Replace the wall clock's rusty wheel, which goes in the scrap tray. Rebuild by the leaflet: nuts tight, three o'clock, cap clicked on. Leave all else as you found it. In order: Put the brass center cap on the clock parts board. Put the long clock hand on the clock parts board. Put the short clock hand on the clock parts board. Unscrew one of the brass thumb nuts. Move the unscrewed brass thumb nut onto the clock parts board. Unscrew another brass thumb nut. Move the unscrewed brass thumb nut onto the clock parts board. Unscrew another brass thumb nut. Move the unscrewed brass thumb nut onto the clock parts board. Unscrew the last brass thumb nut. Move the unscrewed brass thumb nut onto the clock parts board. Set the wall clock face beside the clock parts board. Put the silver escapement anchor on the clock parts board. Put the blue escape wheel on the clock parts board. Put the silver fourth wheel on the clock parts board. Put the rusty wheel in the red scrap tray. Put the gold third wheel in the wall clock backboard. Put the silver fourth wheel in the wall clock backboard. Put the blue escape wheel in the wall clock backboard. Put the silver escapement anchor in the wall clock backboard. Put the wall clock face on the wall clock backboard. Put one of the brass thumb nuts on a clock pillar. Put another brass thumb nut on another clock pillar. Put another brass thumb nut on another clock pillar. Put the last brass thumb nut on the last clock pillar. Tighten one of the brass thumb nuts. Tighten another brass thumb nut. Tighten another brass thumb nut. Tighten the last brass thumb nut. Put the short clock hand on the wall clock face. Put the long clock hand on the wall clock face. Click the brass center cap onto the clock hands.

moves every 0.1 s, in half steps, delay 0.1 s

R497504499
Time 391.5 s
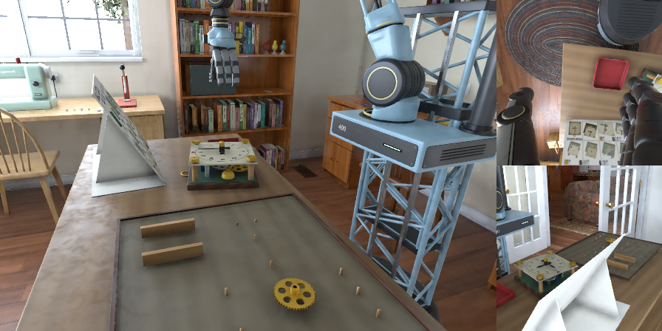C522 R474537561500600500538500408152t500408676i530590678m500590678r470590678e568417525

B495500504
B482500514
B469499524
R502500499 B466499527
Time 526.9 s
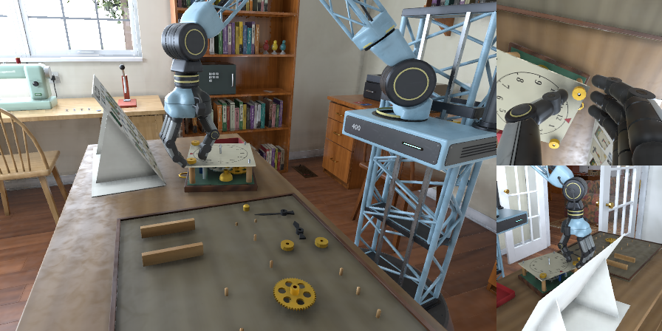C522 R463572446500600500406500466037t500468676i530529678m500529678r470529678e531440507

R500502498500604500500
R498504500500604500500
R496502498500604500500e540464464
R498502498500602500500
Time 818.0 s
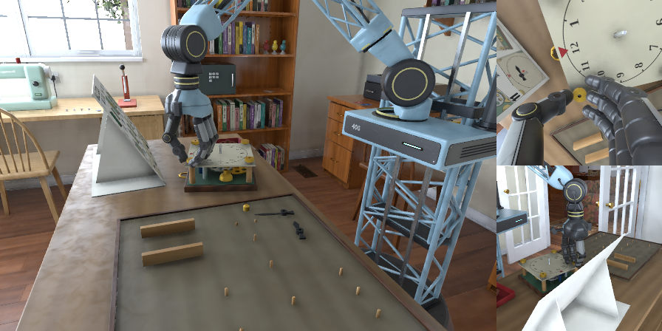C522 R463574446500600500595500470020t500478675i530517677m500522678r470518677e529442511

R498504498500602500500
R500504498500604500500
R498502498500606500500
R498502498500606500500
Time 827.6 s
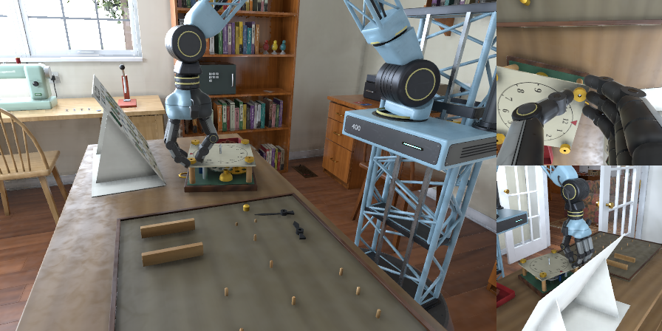C522 R463573446500600500401500483020t500478675i530516677m500522678r470517677e540432478

R496504500500606500500
R496504500500606500500
R496504500500606500500
R496504500502606500500
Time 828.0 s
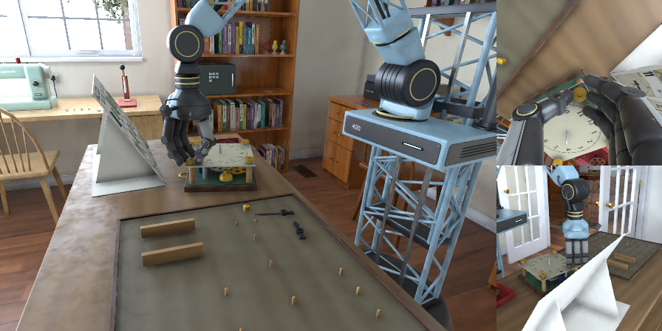C522 R463573446500600499416501555020t500479675i530516677m500522678r470517677e543431470

R496504500502604500500
R496504500502604500500e534484474
R496504500500606500500
R496504500500606500500
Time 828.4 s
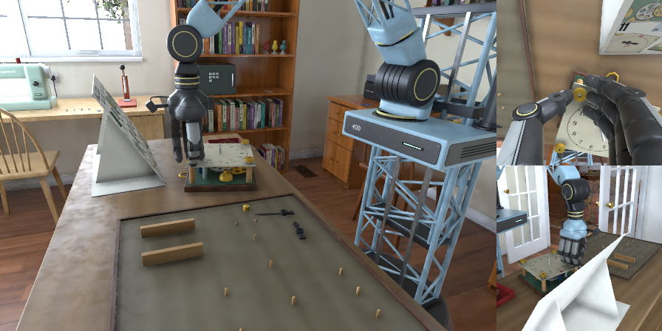C522 R463573446500600499475501597020t500479675i530516677m500522678r470517677e545432461

R496504500502606500500
R498504500502606500500
R498504500502598500500t500504499m500496499
R498504502500582500500t500501500m500499500
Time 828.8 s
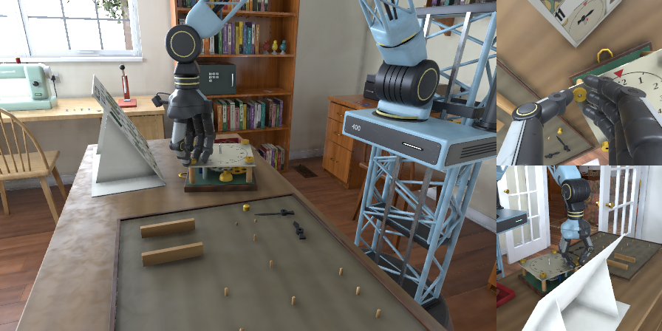C522 R463574446500600499547501588020t500479675i530516677m500522678r470517677e548433453

R498504502500558500500t500499500i500501500m500501500r500501500
R498504500500530500500
Rt500499500i500502500m500501500r500502500
Rt500499500i500502500m500502500r500502500
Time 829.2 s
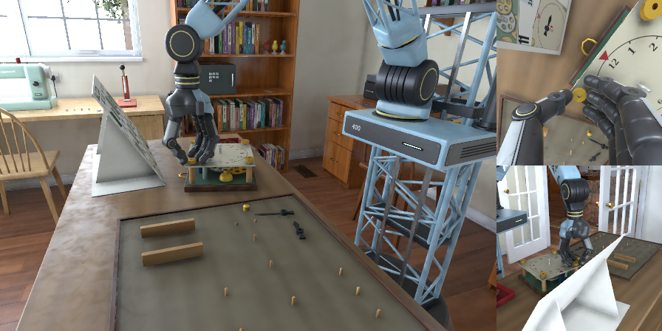C522 R463574446499600499580501560023t500477675i530516677m500523678r470518677e549434448

Rt500496500i500505500m500504500r500505500
Rt500491500i500510501m500507500r500508501
Rt500491500i500510501m500505500r500508501
Rt500495500r500506501
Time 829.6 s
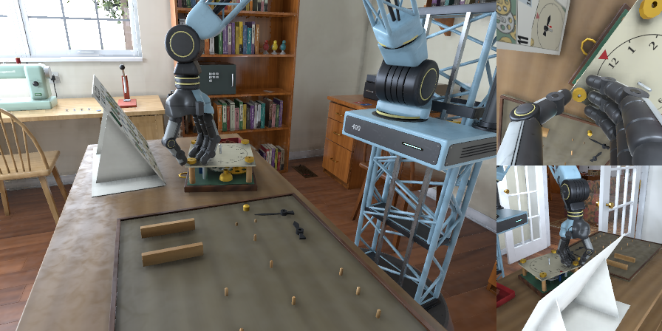C522 R463574446500600499580501560029t500474676i530521677m500527678r470522677e549434448

hold
R496500500502484500500i500502500r500502500
R498498500502464500500
R498496500500436500500
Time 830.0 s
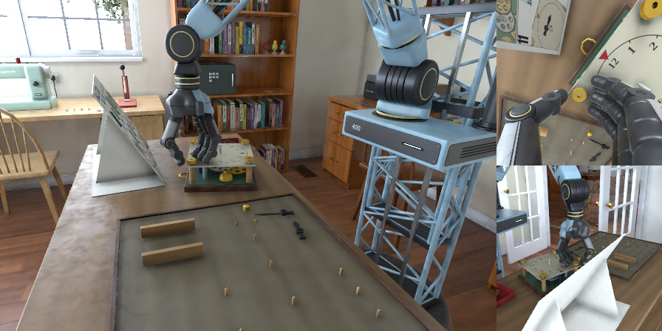C522 R463574446500600500578501563037t500468676i530528678m500529678r470528678e549434448

R498498500500414498500
R496498500500400500500
R496500498500396500500
R498502500500396500500e509472561
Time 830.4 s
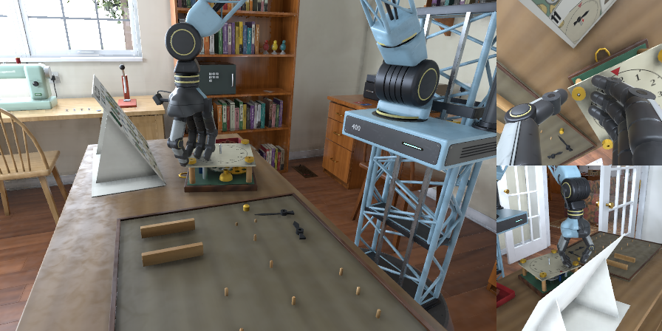C522 R463572446500600500534500594038t500468676i530529678m500529678r470529678e548432454

R498504500500396498500
R498504500500398498500
R498502498500398500500
R498502500498396500500
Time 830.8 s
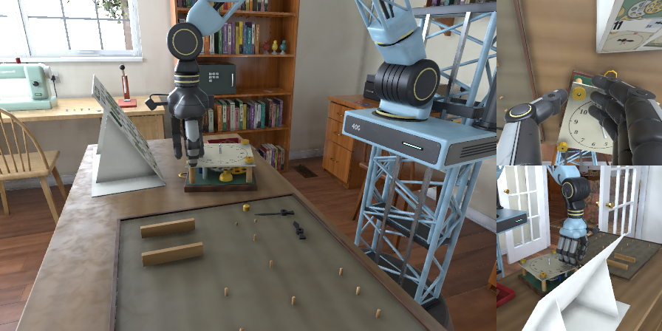C522 R463572446500600500462500593038t500468676i530529678m500530678r470529678e545431463

R496502500498396500500
R496504500500396498500
R498504498500396500500
R498504500500396500500
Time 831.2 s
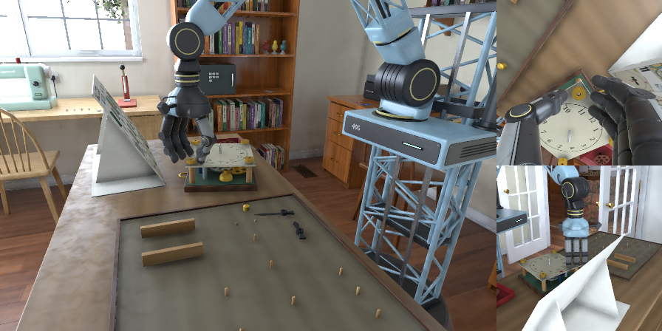C522 R463572446500600500410500544038t500468676i530529678m500530678r470529678e543431471

R498502502500398500500
R498502500500398498500
R498504498500396498500
R496504498500396500500
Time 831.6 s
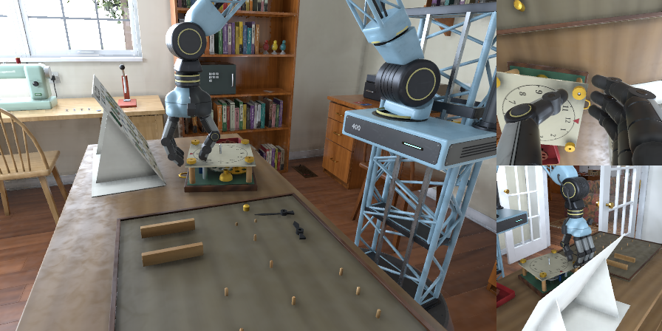C522 R463572446499600500404499473038t500468676i530529678m500530678r470529678e541431478

R496504500500396500500
R498504500500398500500e509492555
R498504500500398498500
R498502500500396498500
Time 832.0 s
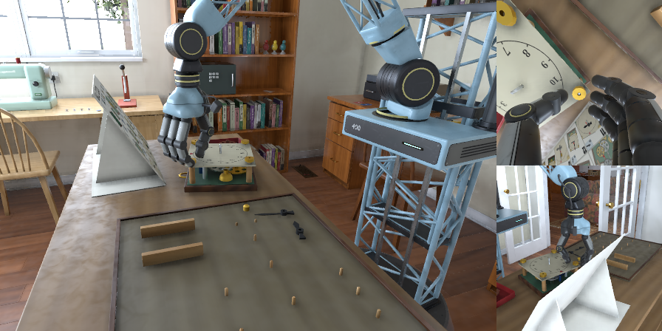C522 R463572446499600500446500416038t500468676i530529678m500530678r470529678e538432487

R496502498500396500500
R498504498500396500500
R498504500500398500500
R496504500500398498500
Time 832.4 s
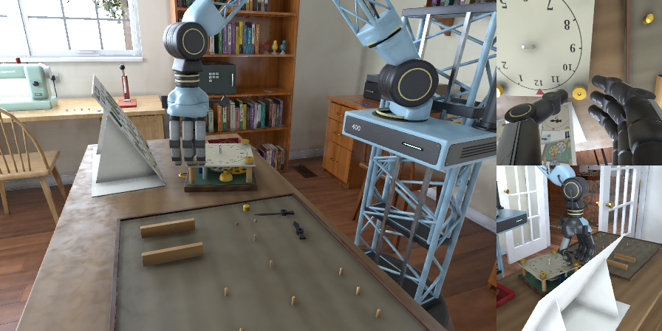C522 R463572446499600500516500401038t500468676i530529678m500530678r470529678e536435495

R496504500500396498500
R496506498500396498500
R498506498500400500500t500502500i500498500m500497499r500498500
R498508498498408500500t500505500i500495500m500493499r500495500e505504554
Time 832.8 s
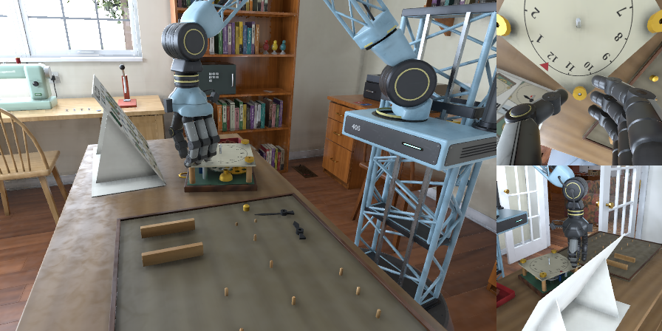C522 R463572446500600501578500437038t500468676i530529678m500530678r470529678e532438504

R498508500498422500500t500509500i500491500m500490500r500491500e505504550
R496508500500444500500t500504500i500498500m500498500r500498500
R498506498500464500500t500503499i500499500m500499500r500499500
Rt500504498i500499499m500498499r500499499
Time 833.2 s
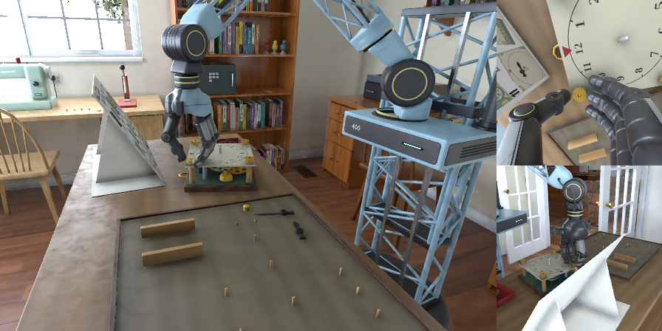C522 R463573447500600500599500487025t500475676i530523678m500523678r470523678e529443512

R496506500500496500500t500507498i500496499m500495499r500495499
R496504500m500496499
hold
R498502500i500498500m500496499
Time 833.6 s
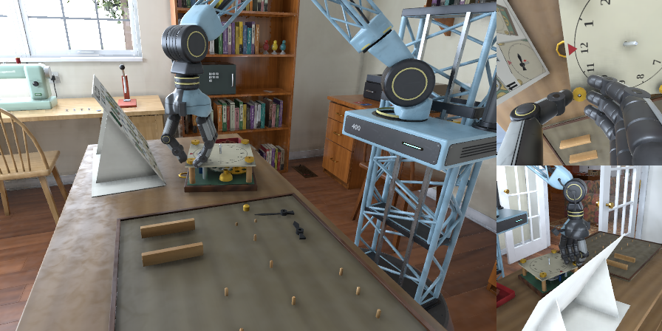C522 R463573446500600500600501495021t500478674i530521677m500522678r470520677e528443512

R498502500500504500500t500504499m500495499
R498504500500510500500
R498504500500526500500t500505499i500499500r500499500
R498504500500546500500
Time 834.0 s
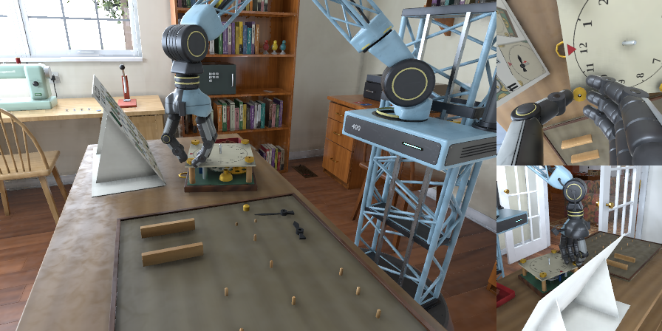C522 R463573446499600500600501492021t500478675i530519677m500522678r470519677e529443512

R498504498500568500500i500499500
R498504498500588498500m500494499r500499500
R498504498500602500500i500499500
R498504498500606500500
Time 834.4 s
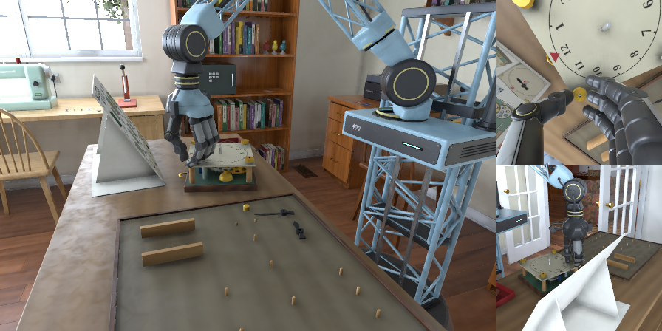C522 R463573446500600500582500442020t500478675i530518677m500522678r470518677e532439504

R498504498500604500500t500505499i500499500
R498504500500604500500
R498504498500604500500r500499500e538468468
R498504498500606500500t500506498i500499500m500493498
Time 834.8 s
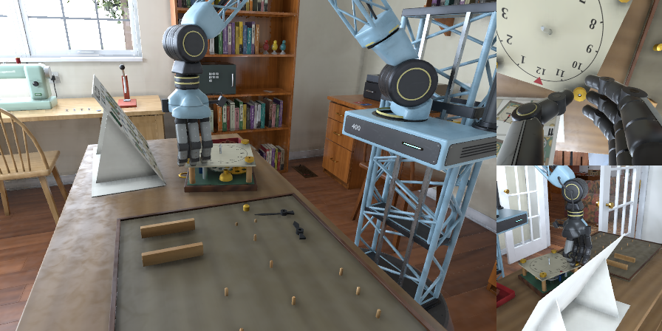C522 R463573446499600500522500402020t500479675i530517677m500522678r470517677e535435495

R496504498500606500500
R498504498500604500500
R498504498500604500500
R496506498500604500500
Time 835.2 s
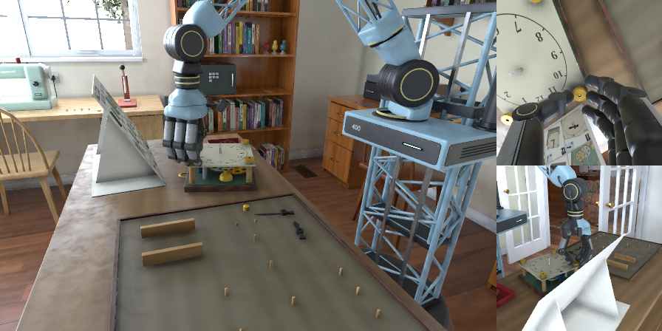C522 R463573446500600500458500409020t500479675i530517677m500522678r470516677e537433488

R496504498500604500500
R496504498500604500500
R496504498500606500500
R496506498500606500500
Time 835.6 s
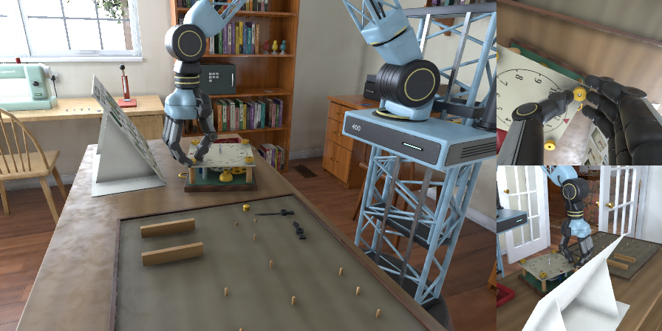C522 R463573446500600500408500460019t500479675i530516677m500522678r470516677e540432480

R496506498500604500500
R496506500500604500500t500503500i500501501m500496499r500501501e534480474
R496506500500604500500
R496506500500604500500i500501500
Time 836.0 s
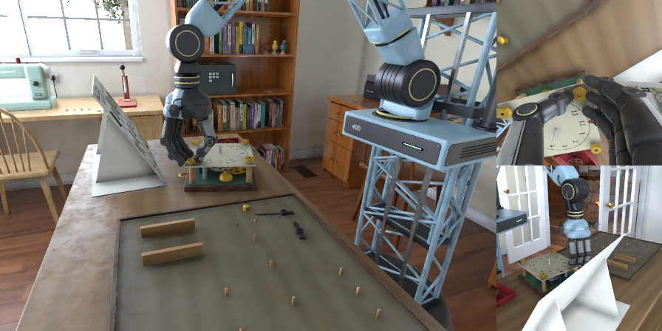C522 R463573446500600500405500532019t500479675i530517677m500521678r470517677e542431472

R496506498502604500500
R496506498502606500500
R498508500502606500500
R498508502500604500500
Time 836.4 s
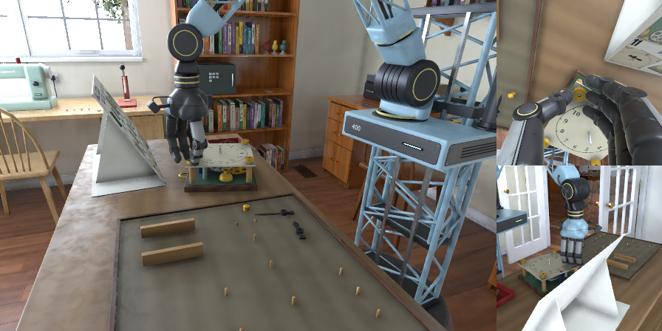C522 R463573446500600499451500587019t500479676i530517677m500521678r470518678e545431463

R498508500500604500500e530486474
R498508500502606500500e530488474
R500506500502598498500e530490472
R500506500500582498500
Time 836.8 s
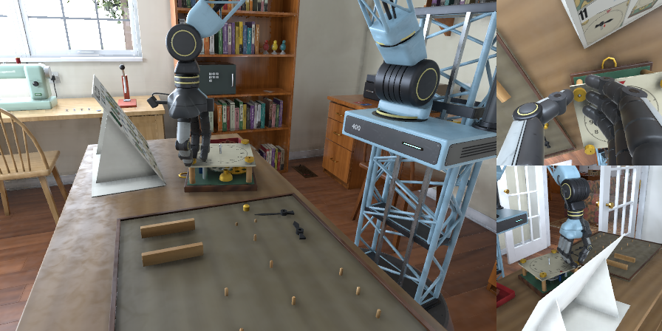C522 R463573446499600499523501597019t500479676i530518677m500521678r470518678e547432456

R498506500500558500500
R498508500502530500500
R498508500
hold
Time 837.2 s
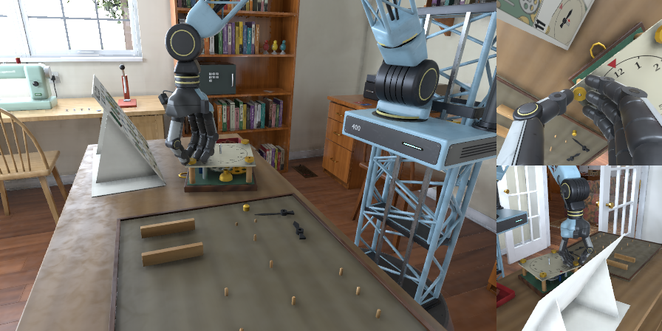C522 R463573446499600499562501579019t500479676i530518677m500521678r470518678e549433451

hold
R498506500500512500500
R498506500500526500500
R498508500500536498500
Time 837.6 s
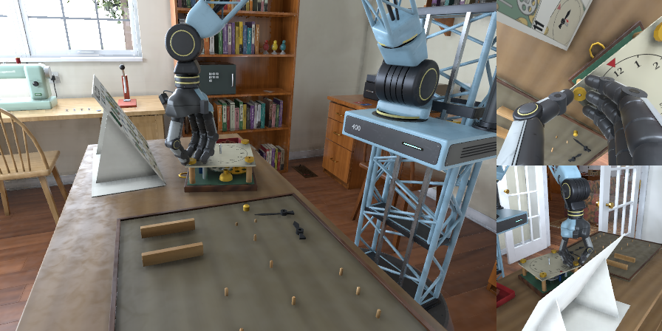C522 R463573446499600500564501577019t500479676i530518677m500522678r470518678e549433450

R498508500500536498500i500499500r500499500
R498508500500524500500t500501500i500499500m500499500
Rt500499500i500501500m500501500r500501500
hold
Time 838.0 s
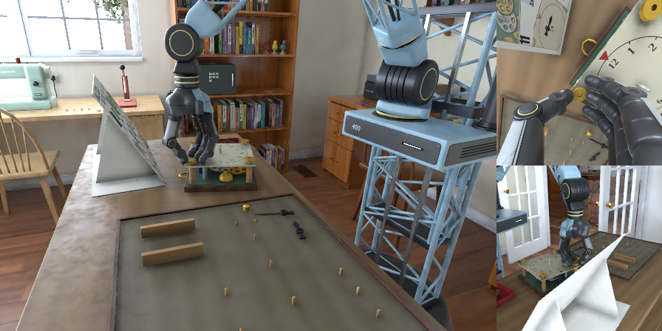C522 R463573446499600499580501560020t500479676i530517677m500522679r470517678e550434447

Rt500498500i500502500m500501500r500502500
Ri500502500m500501500r500502500
Rt500496500i500504500m500503500r500504500
Rt500492500i500508500m500506500r500508500
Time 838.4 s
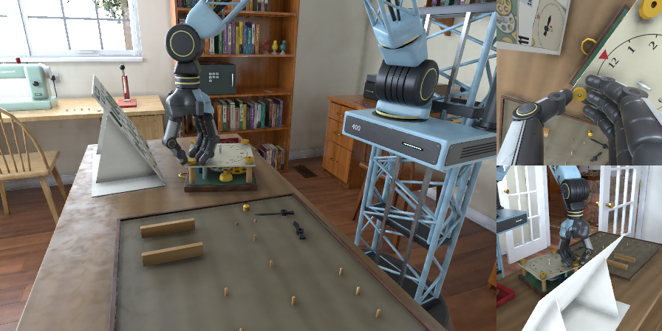C522 R463573446499600499580501560023t500477676i530519677m500523679r470519678e549434447

Rt500491500i500508501r500509501
Rt500494500
Rt500498500i500504501r500504500
hold
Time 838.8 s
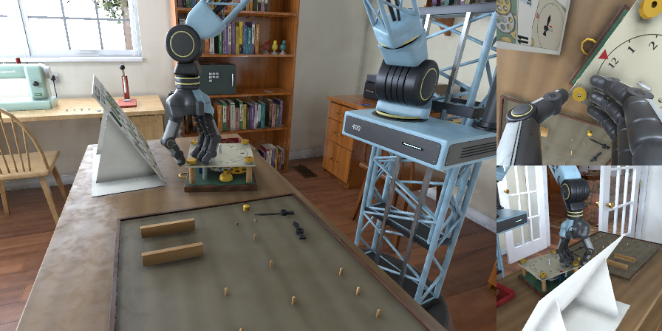C522 R463574446499600499580501560036t500469676i530526678m500529679r470527678e549434447

hold
hold
R496484500m500500499
R498464502500496498500
R506442508500468500500
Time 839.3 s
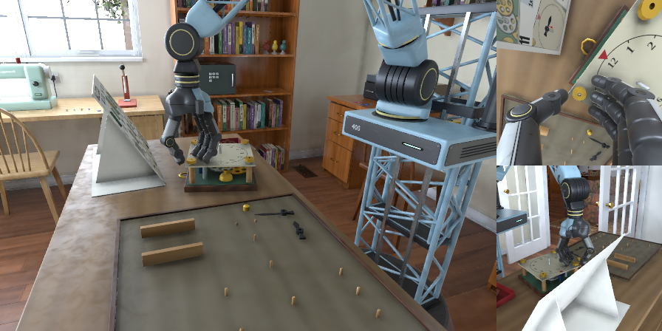C522 R463571446499600499580501560036t500469676i530528678m500529678r470529678e550434447

R513440517500436500500
R517454523500416500500
R519476525502408498500
R519494525502406498500
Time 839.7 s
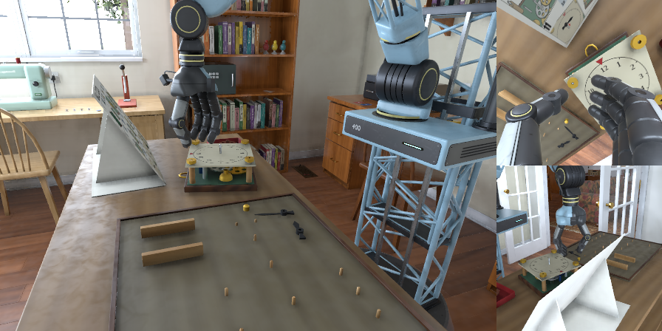C522 R466560450499600499546501589036t500469676i530528678m500529678r470529678e555427455

R521498525500404500500
R519500527500406500500
R521504525500406498500
R519504523500408498500
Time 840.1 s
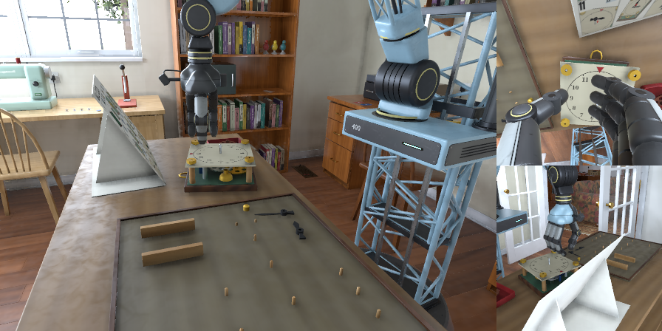C522 R470560455499600500481500598036t500469676i530528678m500529678r470529678e558423464

R519504525500408500500
R519502525500408500500
R521502525500408498500
R519502523500410498500
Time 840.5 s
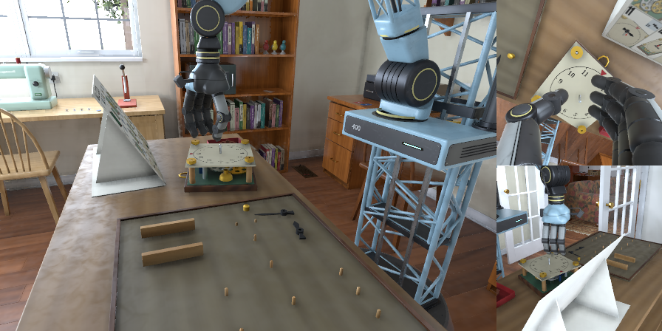C522 R475560461500600500420500561036t500469676i530528678m500529678r470529678e560420474

R519502525500410500500
R519504525500408500500
R519504525500408498500
R519504525500408498500
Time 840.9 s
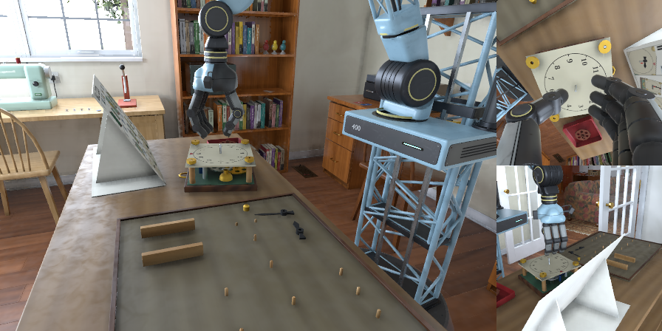C522 R480560466499600500400499501036t500469676i530528678m500529678r470529678e562418481

R519502523500410500500
R519502523500412500500
R517502523500412500500
R519504525500412498500
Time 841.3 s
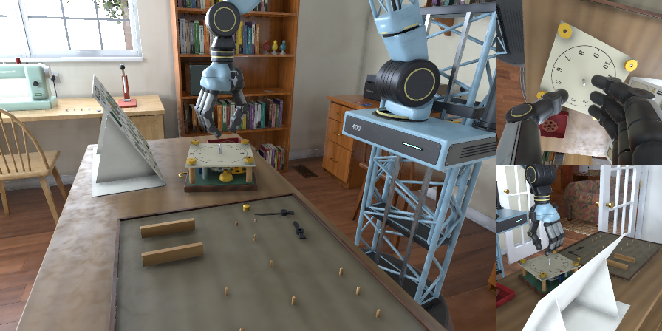C522 R483560470499600500414499448036t500469676i530528678m500529678r470529678e564417486

R519504525500412498500
R519504523500412500500
R519504523502412500500
R519502523502412500500
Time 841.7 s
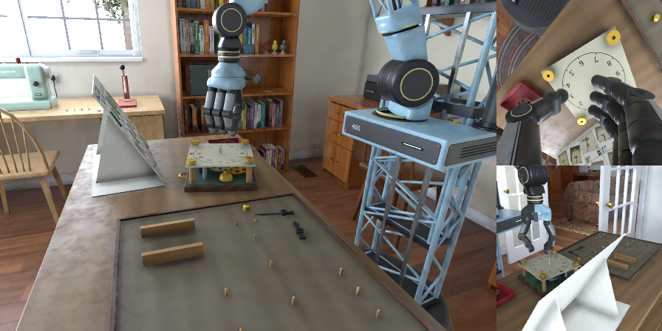C522 R487560475499600500461499408036t500469676i530528678m500529678r470529678e567415491

R517502523500412498500
R517502523500414498500
R517502523500416500500
R517504521500416500500
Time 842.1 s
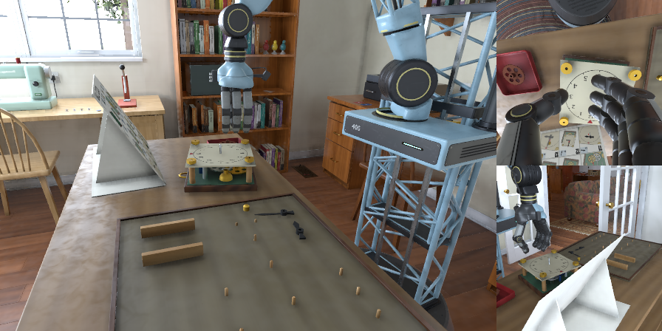C522 R491560480500600500520500402036t500469676i530528678m500529678r470529678e570414496

R519504523500416500500
R517504523500414500500
R519510523500414500500
R519518523500412498500
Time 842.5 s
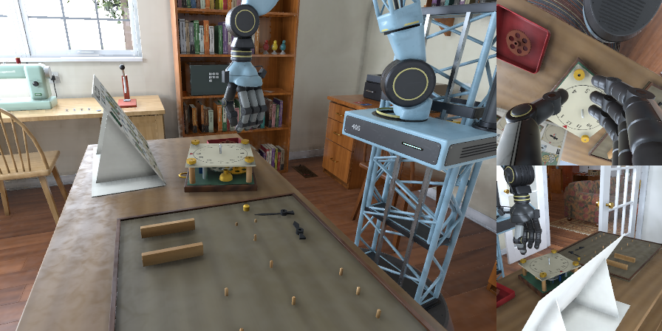C522 R495560485499600500572500431036t500469676i530528678m500529678r470529678e573413500

R515528521502424498500e523494523
R507538512500452500500
R502538504500480500500
R498526500
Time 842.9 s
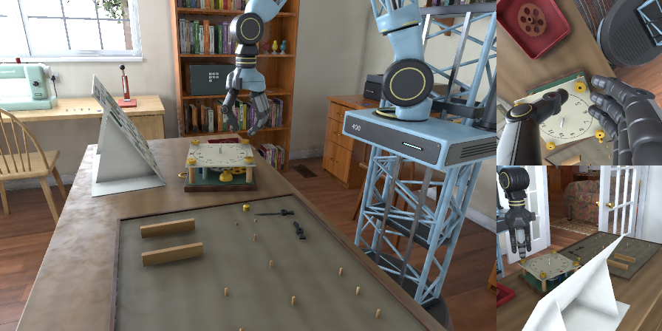C522 R498565489500600500595500469036t500469676i530528678m500529678r470529678e572414505

R498510498
hold
hold
R496516498
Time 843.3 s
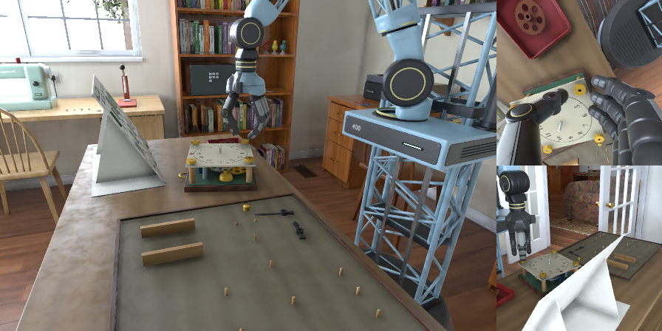C522 R498567489500600500595500469036t500469676i530528678m500529678r470529678e570415505

R498528498
R498536498
R498532500t500502500i500498500m500499500r500499500
R498520500t500506500i500495500m500496500r500495500
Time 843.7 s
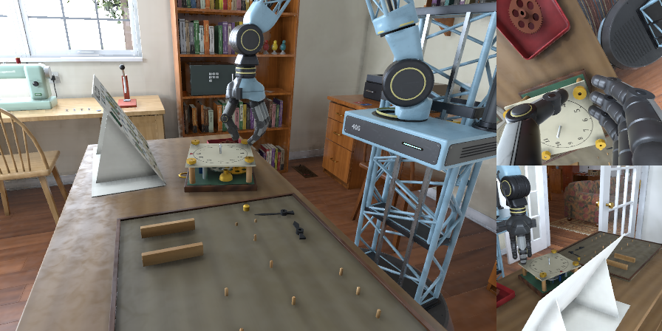C522 R498572488500600500595500469036t500469676i530528678m500529678r470529678e567416506

Rt500509500i500495500m500492500r500492500
Rt500505500i500495500m500490500r500494500
Rt500505500i500495500m500496500r500495500
Rt500504500i500495500m500501500r500495500
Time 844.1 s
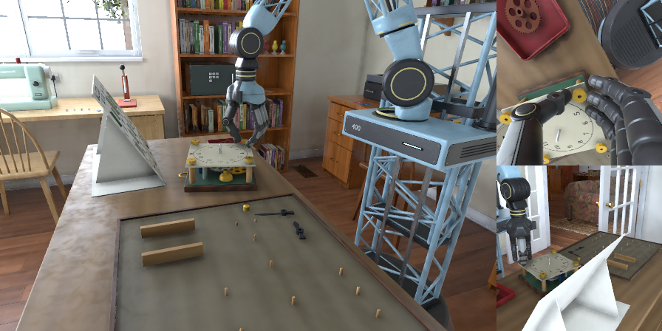C522 R499573488500600500595500469023t500476676i530523678m500523678r470522678e565417506

Rt500502500i500499500m500499500r500499500
Rt500504498i500500499m500496499r500500499
Rt500506497i500499499m500494498r500499499
Rt500507497
Ri500498500m500494499r500498500
R498504498500502500500m500494499
R498504498500504500500
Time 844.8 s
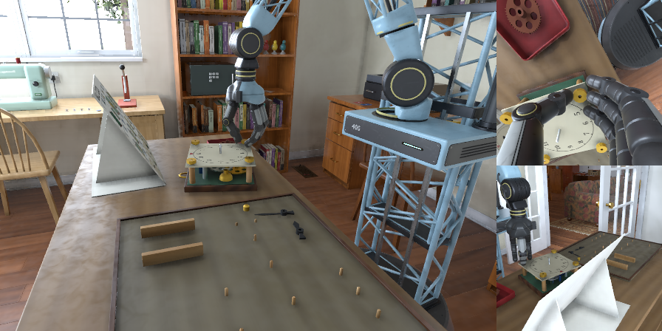C522 R498573489500600500595500469021t500478675i530519677m500523678r470519677e565417506

R498504498500508500500m500493498
R498504500500514500500t500507498i500499499
R498504498500532500500
R498504498500552500500
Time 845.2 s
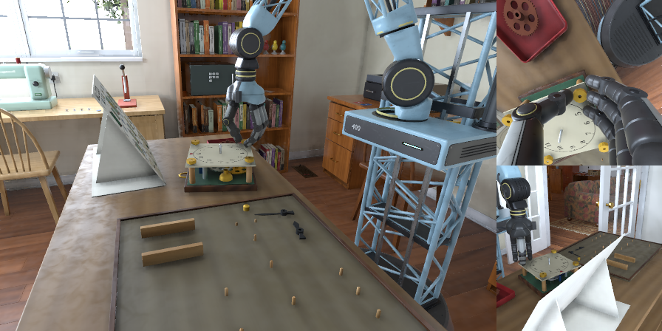C522 R498573489500600500593500464021t500478675i530518677m500523678r470518677e565417506

R498504498500574500500
R498504498500590500500
R498504498500600500500
R498504498500602500500
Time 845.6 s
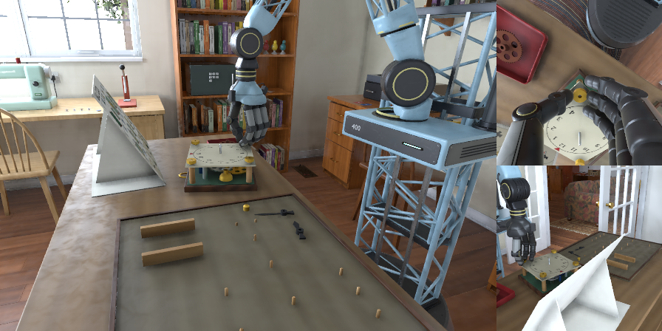C522 R499574489500600500566500425021t500478675i530517676m500523678r470518677e566416502

R496504498500600500500
R496504498500598500500
R496504498500598500500
R496504498500598500500
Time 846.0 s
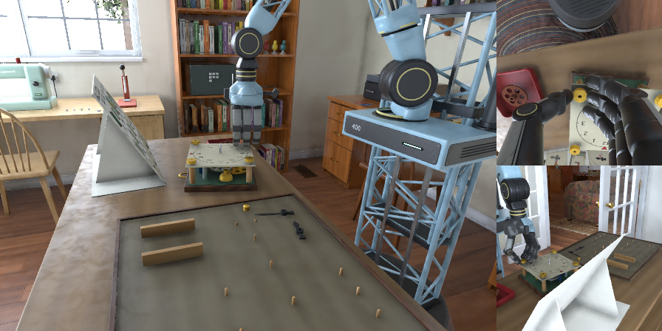C522 R499574489499600500502500400021t500478675i530517676m500523678r470518677e566416496

R496502498500598500500
R496502498500596500500
R496504498500596500500
R496504498500596500500
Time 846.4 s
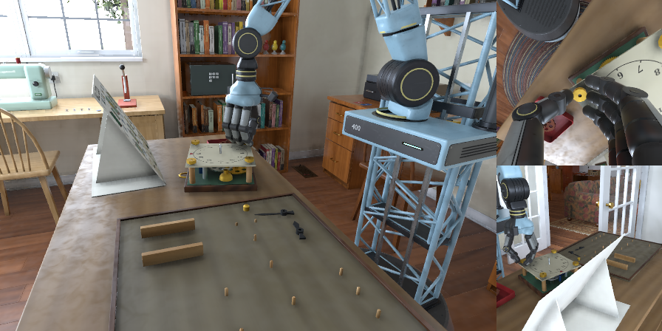C522 R499573489499600500439499421021t500478676i530517676m500522678r470518677e566415491

R496502498500596500500
R496502498500598500500
R496504498500598500500
R494504498500596500500
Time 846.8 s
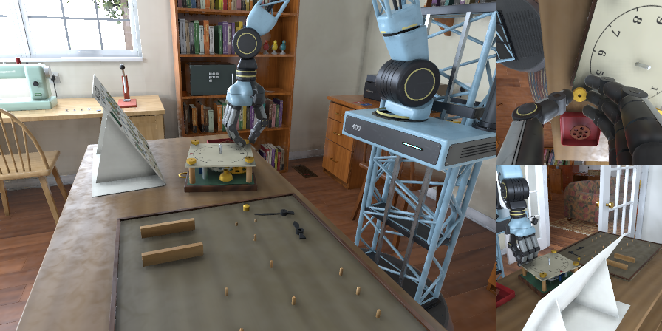C522 R499573488500600500403500477021t500478676i530517676m500522678r470518677e567415486

R494502500500596500500
R494502500500598500500
R494504500500600500500r500499500
R494504500500600500500
